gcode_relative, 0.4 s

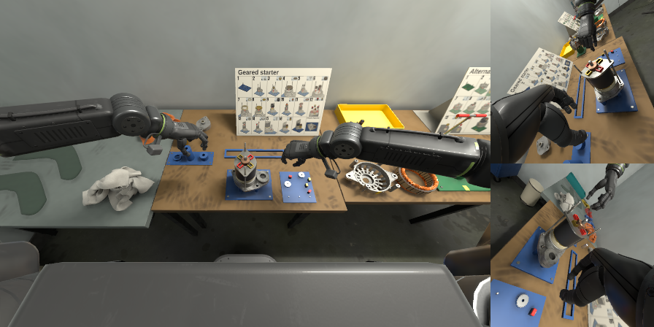R 443 -154 152, 18 -1 -98, 30 95 4, 11, tips 13 21 104, 13 53 105, 6 37 62, -8 34 55, -18 33 50. L 449 158 216, 0 -1 -100, -57 82 -1, 39, tips 13 -14 104, 20 -65 105, 5 -66 105, -8 -34 56, -18 -33 50. Base. Head 0 56. Camera 124 0 624, 56 0 -83, 0 -100 0

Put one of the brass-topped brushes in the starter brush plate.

T1 G91 G1 X2.3 Y-72.1 Z-58.2 A-3.0 B-5.5 C12.6 S6.5
T1 M100 (thumb) 0.5 3.4 -1.3
T1 M100 (index) -0.6 -1.6 -0.5
T1 M100 (middle) -1.0 0.3 1.0
T2 G91 G1 X0.0 Y0.0 Z0.0 A0.0 B0.0 C0.0 S38.7
